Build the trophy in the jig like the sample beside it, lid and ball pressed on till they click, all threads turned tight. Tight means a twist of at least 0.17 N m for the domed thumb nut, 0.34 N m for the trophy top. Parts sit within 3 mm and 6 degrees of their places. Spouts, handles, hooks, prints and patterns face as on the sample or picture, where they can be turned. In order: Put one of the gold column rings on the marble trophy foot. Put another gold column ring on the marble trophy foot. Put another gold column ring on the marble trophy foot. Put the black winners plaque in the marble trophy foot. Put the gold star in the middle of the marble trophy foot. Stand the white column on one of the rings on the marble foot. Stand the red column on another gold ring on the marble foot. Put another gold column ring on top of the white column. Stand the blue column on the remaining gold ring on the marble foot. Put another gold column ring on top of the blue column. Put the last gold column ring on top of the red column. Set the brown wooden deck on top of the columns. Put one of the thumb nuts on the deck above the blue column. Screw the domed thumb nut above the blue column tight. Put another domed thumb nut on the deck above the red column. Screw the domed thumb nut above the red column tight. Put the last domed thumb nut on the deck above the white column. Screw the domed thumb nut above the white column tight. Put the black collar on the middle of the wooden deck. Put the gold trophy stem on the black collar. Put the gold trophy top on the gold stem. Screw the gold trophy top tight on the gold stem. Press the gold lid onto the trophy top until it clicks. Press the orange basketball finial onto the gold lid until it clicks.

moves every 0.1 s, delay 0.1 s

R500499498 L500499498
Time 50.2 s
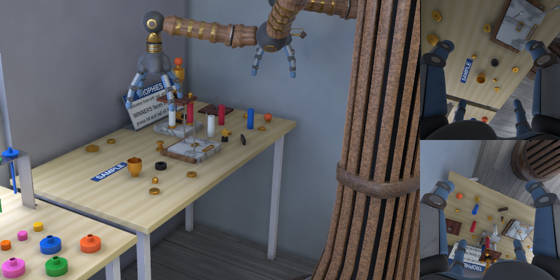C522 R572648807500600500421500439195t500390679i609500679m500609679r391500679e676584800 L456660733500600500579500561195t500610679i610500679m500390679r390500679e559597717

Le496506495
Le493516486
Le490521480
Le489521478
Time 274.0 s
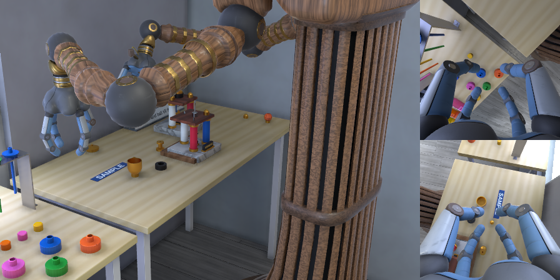C522 R434665731484580442448543574045t500468678i532500679m500532679r467501679e548622794 L407657612500600500563500578069t500545679i544500679m500456679r456500679e466596526

R497535498499498501500e496515488
R500536500e500515490
R501535500500500501500e501514491
R502534500
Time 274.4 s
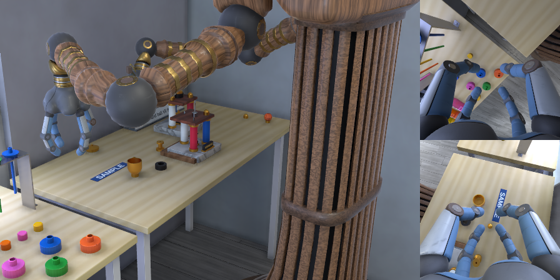C522 R433681730484579440446544572045t500468678i532500679m500532679r467501679e547628789 L407657612500600500563500578069t500545679i544500679m500456679r456500679e466595526

R502534500
R501533500
R501534501
R502534501e498509491
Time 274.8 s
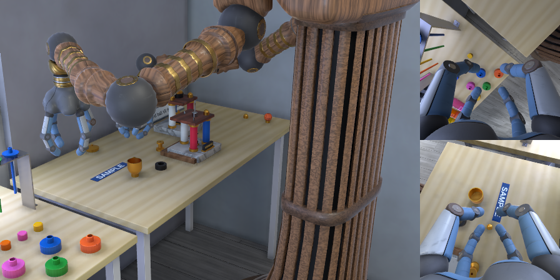C522 R433696730484579440446544572045t500468678i532500679m500532679r467501679e548634785 L407657612500600500563500578069t500545679i544500679m500456679r456500679e466596526

R502531500
R502524500
R502517499
R501507500
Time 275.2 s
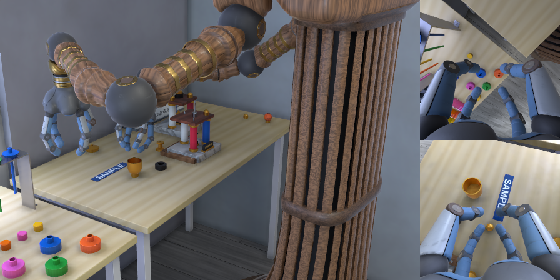C522 R433707730484579440446544572045t500468678i532500679m500532679r467501679e548638782 L407657612500600500563500578069t500545679i544500679m500456679r456500679e466596526

R501501500
hold
hold
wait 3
R502504501
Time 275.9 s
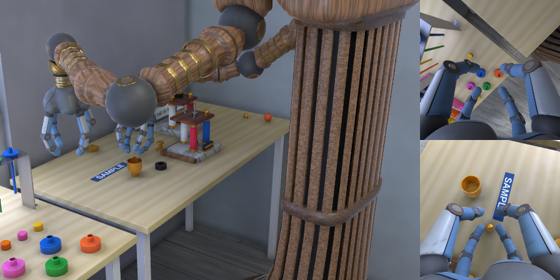C522 R433708730484579441446544572045t500468678i532500679m500532679r467501679e548638781 L407657612500600500563500578069t500545679i544500679m500456679r456500679e466596526

R502510501
R502515501
R502517502
R502514502
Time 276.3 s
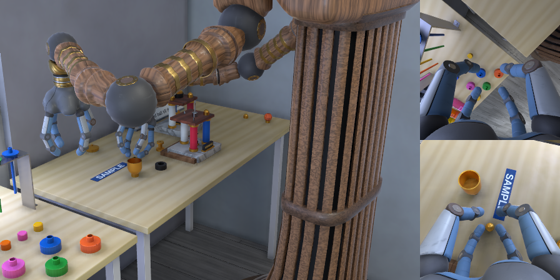C522 R433714731484579440446544572045t500468678i532500679m500532679r467501679e548640779 L407657612500600500563500578069t500545679i544500679m500456679r456500679e466596526

R502509501
hold
hold
hold
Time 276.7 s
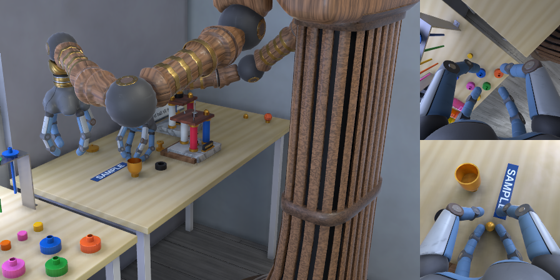C522 R434717731484579441446543572044t500468678i532500679m500532679r468500678e548641778 L407657612500600500563500578069t500545679i544500679m500456679r456500679e466596526

R501500500
hold
R501500500
Rm500501500
Rr499500501
hold
Rm500493500r507500500
Rm499493500
Rm499493500r507501500
Rm499493500r507501500
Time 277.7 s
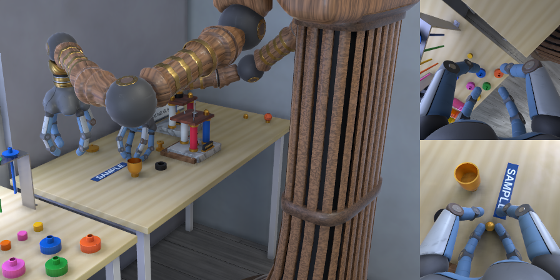C522 R434717731484579441446544572040t500468678i532500679m500528679r472499679e547641778 L407657612500600500563500578069t500545679i544500679m500456679r456500679e466596526

Rm498492500r507502500
Rm497491498r509504498
Rm496491496r510505496
Rm494493495r509507495
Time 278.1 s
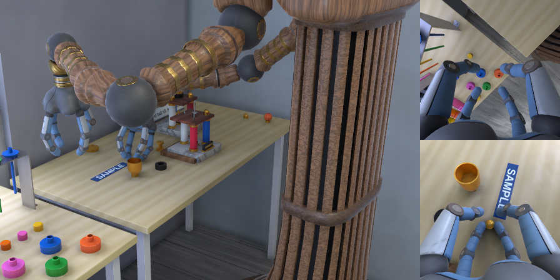C522 R434717731484579441446543572037t500468678i532500679m502525681r475498681e547641778 L407657612500600500563500578069t500545679i544500679m500456679r456500679e466596526

Rm492496496r506508496
hold
hold
hold
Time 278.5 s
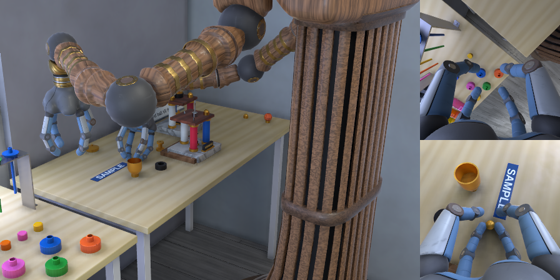C522 R434717731484579440446544572039t500468678i532500679m501527680r474500680e547641778 L407657612500600500563500578069t500545679i544500679m500456679r456500679e466596526

R502493500e497495503
R501485500
R501472500
R501460500
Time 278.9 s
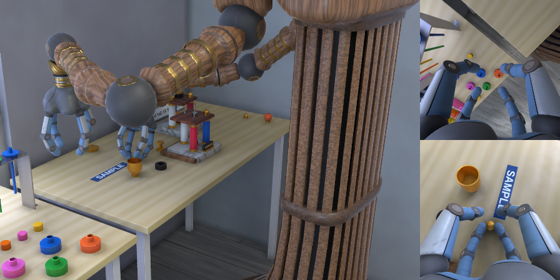C522 R434713731484579441446543572040t500468678i532500679m500528680r474501680e548639781 L407657612500600500563500578069t500545679i544500679m500456679r456500679e466596526

R502452501e499484514
R502449500e498481515
R502448500e497480514
R504448499e497481512
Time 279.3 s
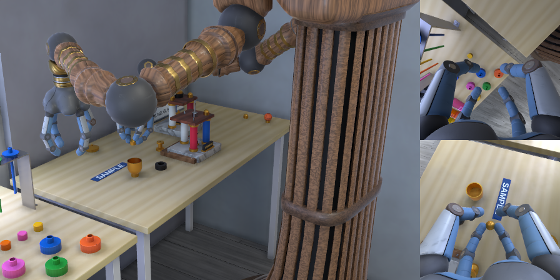C522 R434695731484579441446543573040t500468678i532500679m500528680r474501680e549634786 L407657612500600500563500578069t500545679i544500679m500456679r456500679e466596526

R512452496499497500500e500484512
R521459494499495500500
R533472491500493500500
R543483489500491500500
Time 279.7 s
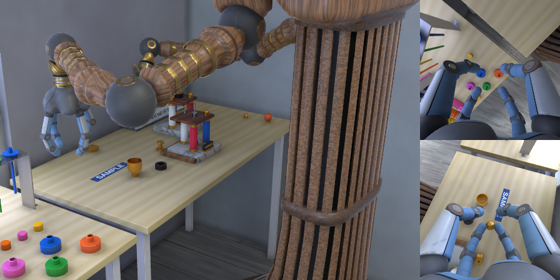C522 R440673729486579440443543570040t500468678i532500679m500528680r474501680e553627794 L407657612500600500563500578069t500545679i544500679m500456679r456500679e466596526

R549491491499489499500e522504509
R551493496499487499500e523503510
R552495504499487499500e525503510
R551495510499487499500e526502510
